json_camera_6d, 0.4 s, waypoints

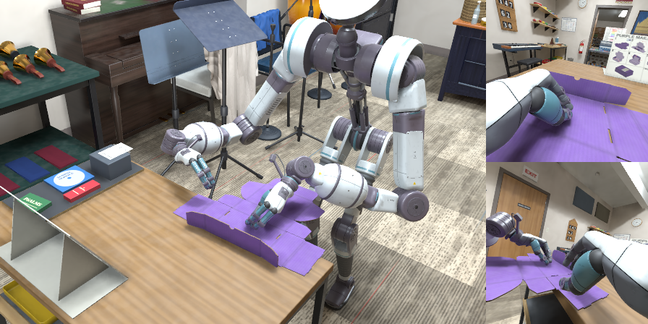R -125 76 1740, 54 84 -9, 11 -18 -98, 30, tips 21 33 153, 30 83 155, 6 83 155. L 29 200 1618, -68 68 28, 4 -34 94, 0, tips 21 -50 153, 30 -65 154, 6 -63 153. Base. Camera 1841, 2 -85 -52
{"right": {"position": [-0.125, 0.076, 1.740], "rotation": [0.836, -0.515, 0.190, 0.111, -0.179, -0.978], "gripper": 0.030, "thumb": [0.021, 0.033, 0.153], "index": [0.030, 0.083, 0.155], "middle": [0.006, 0.083, 0.155]}, "left": {"position": [0.029, 0.200, 1.618], "rotation": [-0.732, -0.650, -0.205, 0.044, -0.345, 0.938], "gripper": 0.000, "thumb": [0.021, -0.050, 0.153], "index": [0.030, -0.065, 0.154], "middle": [0.006, -0.063, 0.153]}, "base": [0.000, 0.000, 0.000]}

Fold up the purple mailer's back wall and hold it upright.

{"right": {"position": [-0.112, 0.081, 1.767], "rotation": [0.902, -0.396, 0.172, -0.008, -0.413, -0.911], "gripper": 0.030, "thumb": [0.021, 0.033, 0.153], "index": [0.030, 0.083, 0.155], "middle": [0.006, 0.084, 0.155]}, "left": {"position": [0.029, 0.210, 1.626], "rotation": [-0.737, -0.643, -0.209, 0.046, -0.357, 0.933], "gripper": 0.000, "thumb": [0.022, -0.052, 0.153], "index": [0.030, -0.062, 0.154], "middle": [0.006, -0.063, 0.154]}, "base": [0.000, 0.000, 0.000]}
